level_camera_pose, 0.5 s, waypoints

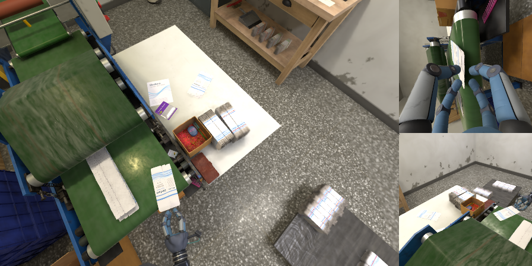R -129 810 -91, -30 31 90, -60 67 -43, 28, tips 0 -24 146, 21 0 145, 0 20 146, -21 0 145. Base. Camera 1636, 0 93 36, 100 0 0
R468703227470531590440567457028t500500500i500500500m500500500r500500500 B500500500

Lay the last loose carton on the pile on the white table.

R465702235469531590440567456032t500500501i503500501m500503501r497500501 B501500500
